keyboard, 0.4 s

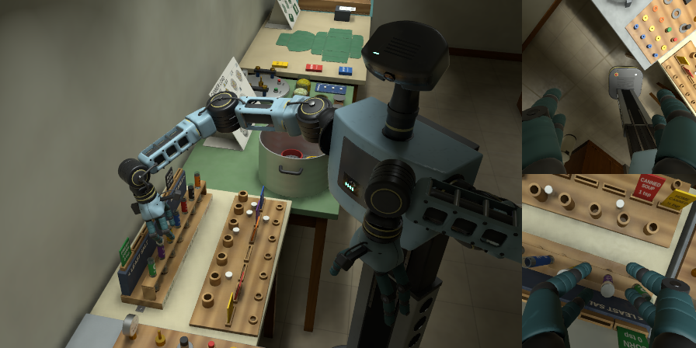R -258 988 1065, 28 96 3, 12 0 -99, 41, tips 19 -29 131, 19 29 131, -19 29 131, -19 -29 131. L 201 664 577, 0 100 0, -59 0 81, 112, tips 19 66 131, 19 -66 131, -19 -66 131, -19 66 131. Base. Camera 1189, 1 59 81, 100 -2 0

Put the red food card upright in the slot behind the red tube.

R> d42 f7 s15 k3 q15 j3 middle 0 0 1
